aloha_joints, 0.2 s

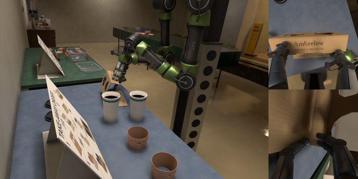R joints -18 -17 115 3 -82 -8, 465 -75 30, 74 36 -57, 51 25 82, 17, tips 0 -18 145, 12 16 146, -12 16 146. L joints -30 -7 132 26 -88 112, 418 3 157, 41 -1 -91, -11 -99 -4, 126, tips 0 73 146, 12 -74 147, -12 -74 146. Torso joints 615. Base. Camera 556 1060 520, -22 -89 -39, -97 21 6
[-0.516, -0.122, 2.295, 0.460, -1.545, 1.959, 1.00, 0.000, 0.073, 0.146, 0.012, -0.074, 0.147, -0.012, -0.074, 0.146, -0.307, -0.298, 2.000, 0.045, -1.438, -0.147, 0.14, 0.000, -0.018, 0.145, 0.012, 0.016, 0.146, -0.012, 0.016, 0.146, 0.615, 0.000, 0.000, 0.000]

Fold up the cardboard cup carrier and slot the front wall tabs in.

[-0.501, -0.122, 2.291, 0.469, -1.519, 1.981, 1.00, 0.000, 0.071, 0.147, 0.012, -0.074, 0.146, -0.012, -0.074, 0.146, -0.302, -0.298, 1.974, 0.046, -1.399, -0.157, 0.24, 0.000, -0.030, 0.148, 0.012, 0.017, 0.146, -0.012, 0.016, 0.146, 0.614, 0.000, 0.000, 0.000]
